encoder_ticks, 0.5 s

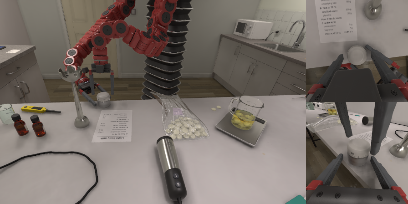R joints 2 19 -5 0 67 -26 61, 571 180 899, -13 93 -35, 99 14 0, 80. L joints -22 8 34 27 58 -39 83, 570 198 951, 17 20 -97, 77 -64 0, 80. Torso joints 792. Camera 907 835 1337, -63 -57 -53, -69 72 6
2067,2264,1988,2051,2807,1755,2744,80,1803,2135,2431,2355,2713,1602,2990,80,792

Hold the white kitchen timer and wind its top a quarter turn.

1951,2273,2040,2040,2872,1757,2719,40,1811,2130,2401,2355,2648,1602,2976,80,792
